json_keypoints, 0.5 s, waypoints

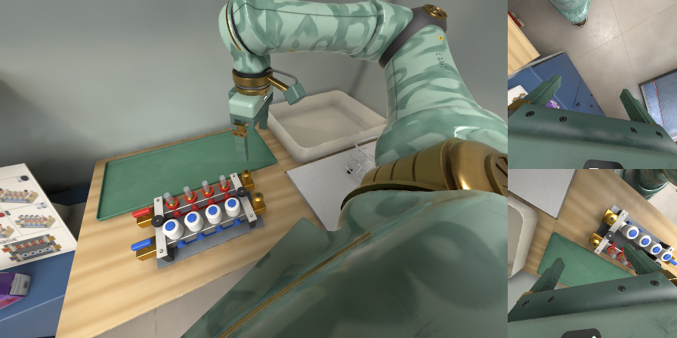R 345 -263 1142, -1 -2 -100, -43 90 -1, 110. L 204 463 1123, 0 1 -100, -50 87 0, 110. Base. Head -42 50. Camera 110 -51 1408, 48 -43 -77, -67 -74 0
{"right": {"points": [346.3, -261.1, 1262.0, 373.2, -321.7, 1142.7, 317.3, -204.3, 1141.3]}, "left": {"points": [203.6, 462.0, 1242.8, 171.7, 519.2, 1123.0, 236.8, 406.6, 1122.5]}, "base": [0.0, 0.0, 0.000], "head": [-0.732, 0.872]}

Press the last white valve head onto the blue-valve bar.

{"done": true}
